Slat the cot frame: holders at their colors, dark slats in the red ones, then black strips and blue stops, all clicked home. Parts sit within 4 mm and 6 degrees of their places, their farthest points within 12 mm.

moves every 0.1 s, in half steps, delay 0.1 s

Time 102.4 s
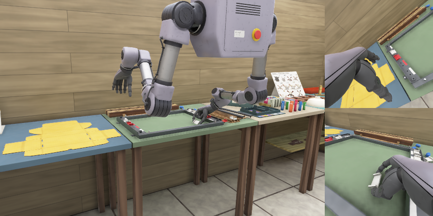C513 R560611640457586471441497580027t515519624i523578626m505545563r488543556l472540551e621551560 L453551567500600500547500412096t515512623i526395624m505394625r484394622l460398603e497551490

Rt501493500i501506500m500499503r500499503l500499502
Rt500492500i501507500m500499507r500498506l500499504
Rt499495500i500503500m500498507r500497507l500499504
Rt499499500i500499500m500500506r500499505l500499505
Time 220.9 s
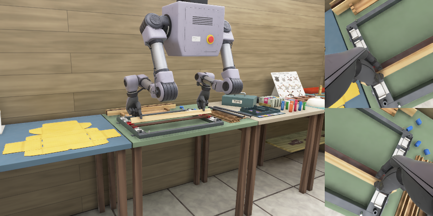C513 R572595653511580441463559572000t514538624i521554625m505545563r488542556l472539551e599545589 L470595600542580457538442428000t514461624i521445625m505455563r488458556l472460551e506545540

R528508455490498495500 L528508455490500493500
R511502481494500498500 L513502479
L504500494498502498500
hold
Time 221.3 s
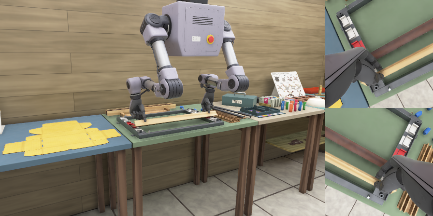C513 R577596644513575436465564568000t514538624i521554625m505545563r488542556l472539551e605540583 L475596591545576452536436432000t514461624i521445625m505455563r488458556l472460551e512541534

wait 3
L500500500
hold
hold
R500508500500498500500 L500506498
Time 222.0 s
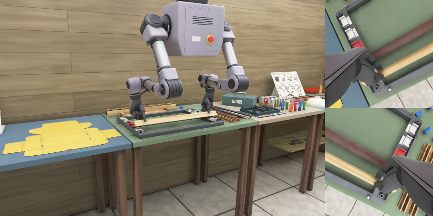C513 R577596644513575436465565568000t514538624i521554625m505545563r488542556l472539551e605540583 L475596591545575452536436432000t514461624i521445625m505455563r488458556l472460551e512541535

R500514500 L500514498
R500520498500498502500 L502520498
R500522498 L502522500
R500518500 L502518500
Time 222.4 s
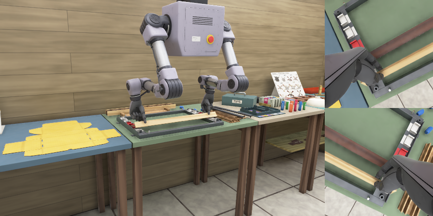C513 R577599644514575436465564568000t514538624i521554625m505545563r488542556l472539551e605540583 L475599591545575452536436432000t514461624i521445625m505455563r488458556l472460551e511541534

R500512500 L500512500
hold
hold
hold
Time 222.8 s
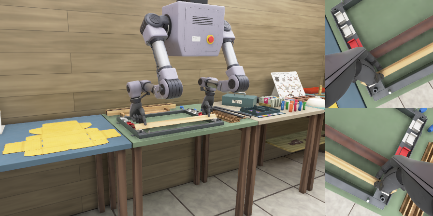C513 R577602644514575436464564568000t514538624i521554625m505545563r488542556l472539551e605540583 L475601591545575452536436432000t514461624i521445625m505455563r488458556l472460551e511541534

R498500500500500500500t504523491i498477489r500501500l500501500 L500502500500500500500t504478491i498522489
R498502500t501508498i499492497 Lt501492498i499508497
R498504504t500499500i500501500r500499500l500499500 L498504502t500501500i500499500
R498504506502498500500r500499500l500499500 L496504506
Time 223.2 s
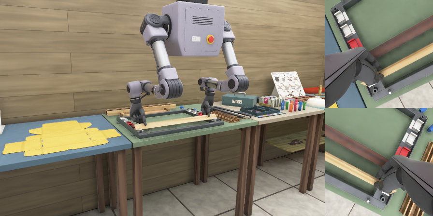C513 R577602644514575436465564568000t514537624i521555626m505545563r488543556l472540551e605540583 L475602591545575452536436432000t514463624i521445625m505455563r488458556l472460551e511541534

R498506504506498502500t500500499 L496506506506500502500
R500508502510500507500t500500499i500500499 L498506502512500505500t500501500i500500499
R502510496516500509500t500498499i500502499 L502510496516500507500t500503500i500498500
R504510494519500511500t500494500i500506500m500499503r500499503l500499502 L502512494519500511500t500507500i500494500m500501503r500501503l500501502
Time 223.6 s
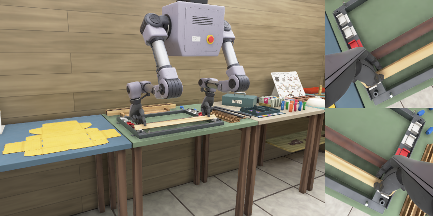C513 R577603645512578439463561570000t514536624i521557626m505545563r488542556l472539551e605540582 L475603592544578455537439430000t514464624i521443626m505455563r488458556l472460551e511540533

R502508494523500511500t501489501i501511500m500500506r500499505l500499505 L502508492523500513500t501511500i501490500m500500506r500501505l500501504
R504502496525500513500t501485500i501514499m500500506r500499505l500499506 L504502494525500513500t501515499i501488499m500500506r500501505l500501505
R500496498523500513500t500488500i501512499m500500506r500499506l500499505 L502494498523500511500t500512500i501489500m500500506r500501506l500501505
R500492500521500511500t500493500i501509500m500499505l500500503 L500490500521500511500t500507500m500501505r500501505l500501504
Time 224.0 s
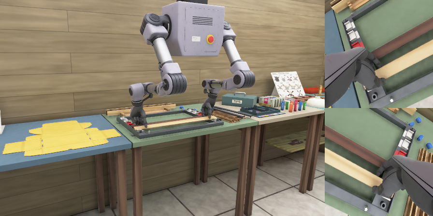C513 R577605645506588452458546578015t515525624i522567625m505544568r489541561l473538556e610534575 L475605591536587468541454421016t515475624i522433625m505456568r488459560l473461555e515534525

R498486502516500507500i501507501r500500503l500500502 L498486502516500509500r500501504
R500484500508500504500i500507501m500500502r500500502 L500484500508500504500i500498500m500500502
R502486498i500502501 L502488500r500500501
R502492496i500499500m500500501 L502492496m500500501
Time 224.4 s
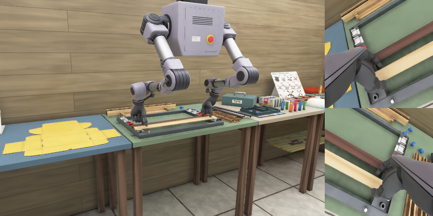C513 R577602645500592462456534583027t515518624i523577625m505543573r489540566l473538559e612529570 L475602591531592478543465417026t515482624i523426626m505457573r489460565l473462559e518529521

R502496494i500497500 L502496494
R504498492 L505498490
R507500490 L507500490
R505502490 L505502490
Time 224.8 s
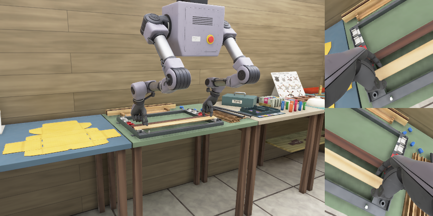C513 R578601644500592462456534583026t515518624i523575625m505543574r489540566l473538559e613527569 L475601590531592478543465417026t515482624i523425625m505457574r489460566l473462559e519528519

R502502492 L502502494
L502500496
hold
R500498502 L498498502
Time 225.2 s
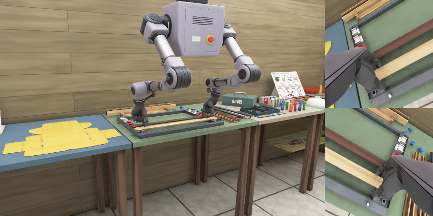C513 R578602642500592462456534583026t515518624i523575625m505543574r489540566l473538559e613526567 L476601589531592478543465417026t515482624i523425625m505457574r489460566l473462559e519526518

R498496506 L496498506
R496496508 L496496508
hold
hold
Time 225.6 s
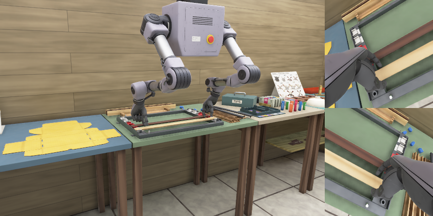C513 R578601643500592462456534583026t515518624i523575625m505543574r489540566l473538559e613527568 L476601590531592478543465417026t515482624i523425625m505457574r489460566l473462559e519527519

hold
R498488504504500502500t500503500i500497500 L498488504504500502500t500497500i500503500
R493476514506500502500t500506500i499494500 L493478514506500502500t500494500i499506500
R476468539508500504500t500509500i499491500 L478470539508500504500t500491500i499509500
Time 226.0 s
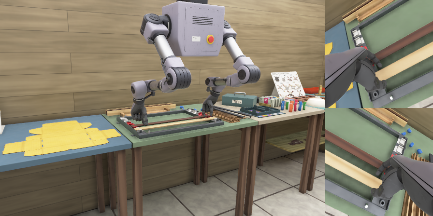C513 R577599644500593463455533583024t515519624i523573625m505543574r489540566l473538559e613526568 L475599590530593479544467416024t515481624i523427625m505457574r489460566l473462559e519527519

R458468568510500505500t500511500i499490500 L459468566510500505500t500489500i499511500
R445470587510500505500t500501500i500498500 L445468585512500505500t500491500i500505500
R443476589510500505500t501511497i499488496m500500498r500500498l500500499 L441474591510500505500t500498500i500505500
R443482591510500507500t500501500i500498500m500501500r500501500l500500501 L443484593510500505500t500498500i500503500
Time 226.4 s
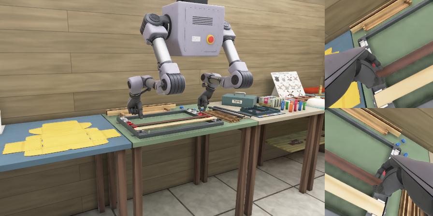C513 R569593658497595469455526585011t515528624i522564625m505543574r489540566l473538559e607534574 L466593604527595486545474414007t515469624i522437626m505457574r489460566l473462559e513534524

R443490593510500507500t500502501i500498501m500500501r500500501 L443492593510500505500i500504499
R443496593510500505500t499500501m500500501r500500501l500500501 L443496589510498507500t501488497i499512496m500500498r500500498l500500499
R443498593510500505500t500505499i499495499l500500499 L443498591510498507500t500499500i500500501m500499500r500500501l500500501
R443498591510500505500t502518494i499482493m500500497r500500497l500500497 L445500591510500505500t501497499i500502499r500500501l500500501
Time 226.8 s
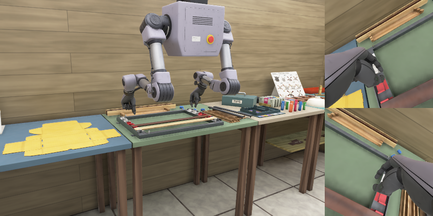C513 R556591678493597476454518587005t515532624i522560626m505543574r489540566l473538560e596546590 L454591624524597492546482413000t515464623i521446623m505457573r489460565l473462559e502546539

R443500593510500505500t500500501i500501500m500500499r500500499l500500499 L443500593510500505500t500504502i501494502m500500501
R443500591510500507500t500495502m500500501r500500501l500500501 L443498589510500507500
R443500591510500507500 L445500589510500507500
R443500593510500505500r500500501 L443500591510500507500i500499500
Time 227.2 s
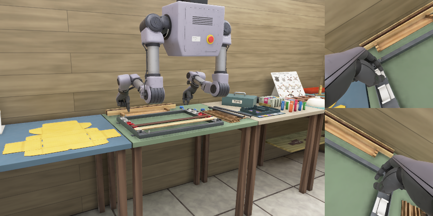C513 R544591698489598482453511588002t515534624i521559625m505543574r489540566l473538559e586552607 L442591644520598499546489412003t515467625i522440626m505456574r489460566l473462560e491552556

R443500591512502505500 L441500591510498505500
R443500593512502505500 L443500593510498505500
R441500593510500507500 L443502593510500507500
R443502591510500507500 L445504591512500507500
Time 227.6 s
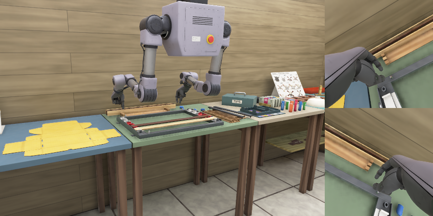C513 R532592718486598489453503588004t515533625i522560625m505544574r489540566l473538560e576553624 L430592664517598505547496412004t515467625i522440625m505456574r489460566l473462560e481553573

R443508591512500505500 L443508591512500507500
R443514591512500505500 L443512589510498507500
R447514585510500505500 L448514583510498507500
R461514566508500504500 L461514566508500504500
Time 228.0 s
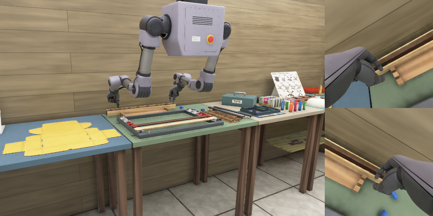C513 R521593735483598495453496588004t515533625i522560625m505544574r489540566l473538560e568550641 L419593681514598511547504412004t515467625i522440625m505456574r489460566l473462560e472550589

R474510543 L474510543506500502500
R489506519 L487506519
R498502506502502500500 L498504506
hold
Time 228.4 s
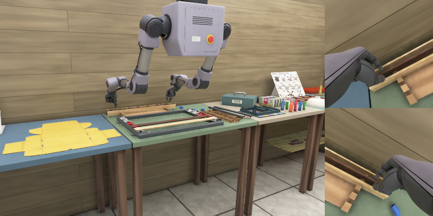C513 R514595746481598498453492588004t515533625i522560625m505544574r489540566l473538560e564546650 L412595691512598515547508412004t515467625i522440625m505456574r489460566l473462560e467547598

R500502498
hold
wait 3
R502512498 L502512496
R502528496 L502526494500500502500
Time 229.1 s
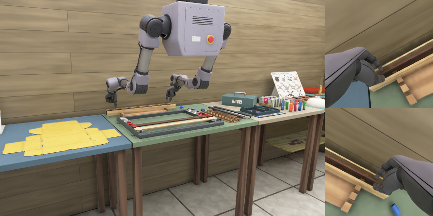C513 R514595746481598499453492588004t515533625i522560625m505544574r489540566l473538560e564546650 L413595691512598516547508412004t515467625i522440625m505456574r489460566l473462560e467547598

R504542494500498500500 L504540492
R502546496 L502546494
R502538498 L502538496
R500524498 L500524498
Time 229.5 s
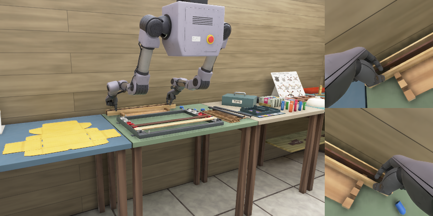C513 R515603745481598499453492588004t515533625i522560625m505544574r489540566l473538560e564547650 L413603690511598515547509412004t515467625i522440625m505456574r489460566l473462560e468547598

R500512500 L500512500
hold
hold
R500502498500500500500
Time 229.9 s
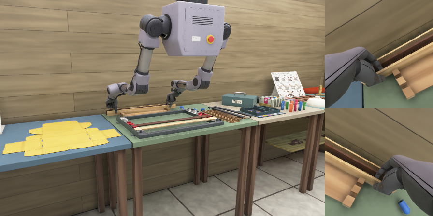C513 R515606745480598499453491588003t515533625i522559625m505544574r489540566l473538560e565546650 L413606690511598516547509412004t515467625i522440625m505456574r489460566l473462560e468547598

hold
Rt500503500i500500501 Lt500497500i500500501
Rt500506500i500497501 Lt500494500i500504501
Ri500496500 Lt500494500i500505500
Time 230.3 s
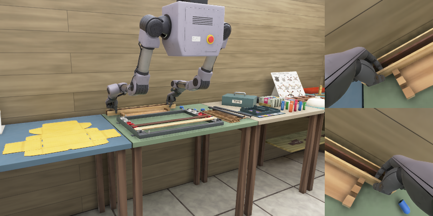C513 R515606745480598500453491588002t515534625i522559626m505544574r489540566l473538560e565547650 L413606690511598516547509412002t515466625i522440626m505456574r489460566l473462560e468547598

Rt500506500i500494500 Lt499494499i499507499
Rt500505498i499494498 Lt500494498i499507498
Rt502516493i499483492m500500497r500500498l500500498 Lt502483493i499518492m500500498r500500498l500500498
Rt503527487i498473485r500500497 Lt504472487i498528485m500500497r500500497
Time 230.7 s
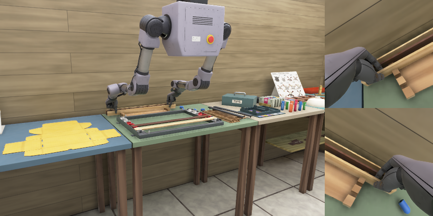C513 R515606745480598499453491588000t515538625i521556626m505544574r489540566l473538560e565547650 L413606690511598516547509412000t515462625i521444626m505457574r489460566l473462560e468547598

Rt504530485i498471483m500500497r500500497l500500497 Lt504469485i497530483m500500497r500500497l500500497
R500498502i498472484m500500497r500500497 L500498500m500500497r500500497
R500490502m500500497r500500497l500500498 L500490500m500500497r500500497l500500498
R502480500t504529486m500500497r500500497l500500498 L498480500m500500497r500500497l500500498
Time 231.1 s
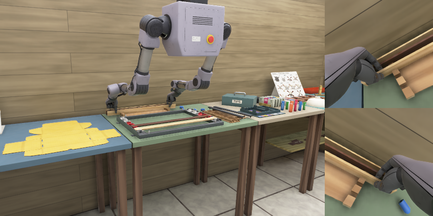C513 R515606745480598499453491588000t515539624i521555625m505544570r489540562l473538556e564547650 L413606690511598516547509412000t514461624i521445626m505456570r489460562l473462557e468547598

R502464500m500500497r500500497l500500498 L498464500
R504452494498500498500 L502452494498500500500t505470485m500500497r500499497l500500498
R519454475490500493500m500500497r500501497l500501498 L517454473490502495500
R537468450481498489500 L535466450481502489500m500500497r500499497l500499498
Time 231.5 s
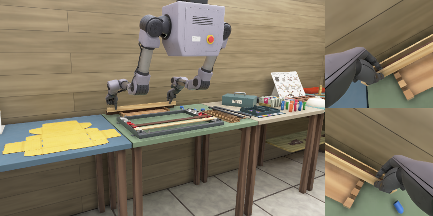C513 R515598744481598498453492588000t515539624i521555625m505544567r489540559l473538554e565547649 L414598689511598515548508413000t515461624i521445626m505456567r488459559l473462554e469547597

R552484431473498487500m500500497l500501498 L550482430473502485500
R558494421469500484500m500501498r500501499l500501498 L554492423469502484500m500499498r500499499l500499498
R560498417467500482500 L558498419467502482500
R560500419469498482500 L556500419469502482500
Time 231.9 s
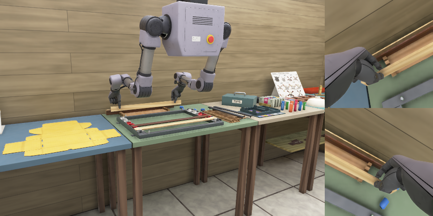C513 R526595728491598480454514588000t515539624i521555625m505544563r488542557l472539552e569550642 L425594674521598496547486413000t515461624i521445626m505456564r488458556l473461552e473550591

R560500421469498484500 L556500421469502482500m500499499r500499499l500499499
R560502419467500484500 L556500421467502482500
R560502419467500482500 L556500421467502482500
R558502419467498482500 L556502421467502482500
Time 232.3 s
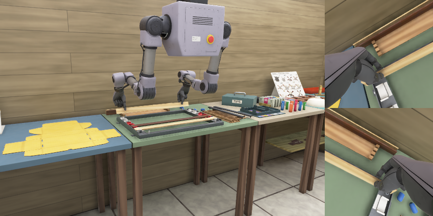C513 R539595711501591459457538582000t515539624i521555625m505545563r488542556l472539551e574552636 L437594657533591475544462418000t515461624i521445626m505455563r488457556l472460551e478552585

R560506417467498482500 L556508419467502482500
R556512423469498484500 L554512425471502484500
R543512440477498489500 L541512440477502487500
R530510458482500491500 L528510457482502491500
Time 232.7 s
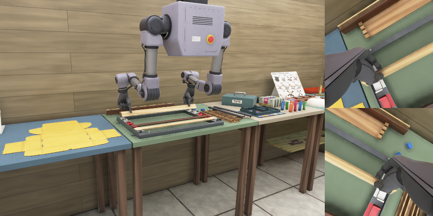C513 R551596694512580440463559572000t515539624i521555625m505545563r488542556l472539551e580553631 L449595640542580457538441429000t515461624i521445626m505455563r488457556l472460551e485553580

R515506481490500495500 L513506481490500495500
hold
hold
L500500500500502498500
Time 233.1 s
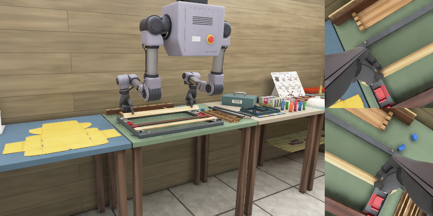C513 R554597690513576436465564568000t515539624i521555625m505545563r488542556l472539551e582553629 L452596636545576452537436433000t515461624i521445626m505455563r488457556l472460551e487553579

hold
hold
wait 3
R502506498 L498506500
R502512498 L498512500
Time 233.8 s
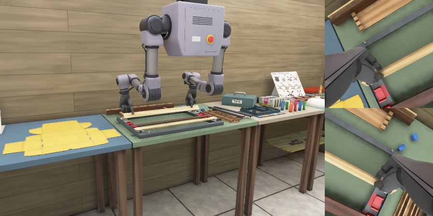C513 R554597690514576436465564568000t515539624i521555625m505545563r488542556l472539551e582553629 L452597636545575452536436432000t515461624i521445626m505455563r488457556l472460551e487553579

R502520496 L498518498
R500520498 L498520498
R500518500 L500518498
R500510500 L500512500
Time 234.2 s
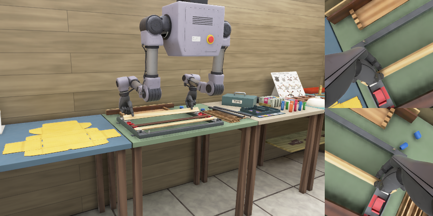C513 R554600689514576436465564568000t515539624i521555625m505545563r488542556l472539551e583553628 L452600636545575452536436432000t515461624i521445626m505455563r488457556l472460551e486553578

R502504500
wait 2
R500500502
Rt503522490i498478489r500501499l500501500 Lt504477490i498523488
Rt501508497i499492497r500501500 Lt501492497i499508497
R500502500t500499500i500501500r500499500l500499500 L498502500t500501500i500499500
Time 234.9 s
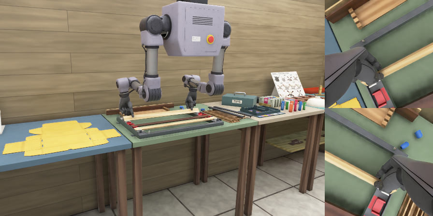C513 R554602689514576436465564568000t515539624i521555625m505545563r488542556l472540551e583553628 L452601636545575452536436432000t515461624i521445626m505455563r488457556l472460551e487553578

R500502504r500499501l500499500 L498504502
R498504506 L496504504502502500500t500501500
R498504506504498502500t500499500i500500499 L498504506506502502500i500500499
R498508502510498505500t500497500i500502500 L498506502510500505500t500503500i500498500
